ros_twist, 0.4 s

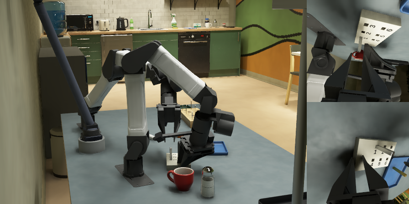R 213 -337 26, 2 41 -91, 2 91 41, 22. L 211 -255 87, -28 -65 -70, 92 -40 0, 28. Camera -363 -1510 526, 37 90 -22, 92 -38 -2

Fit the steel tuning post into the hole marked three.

right_twist: {linear: {x: 0.000, y: 0.000, z: 0.000}, angular: {x: 0.00, y: 0.00, z: 0.00}}
right_gripper: {position: 0.021}
left_twist: {linear: {x: 0.001, y: -0.011, z: 0.002}, angular: {x: -0.03, y: -0.01, z: 0.01}}
left_gripper: {position: 0.028}
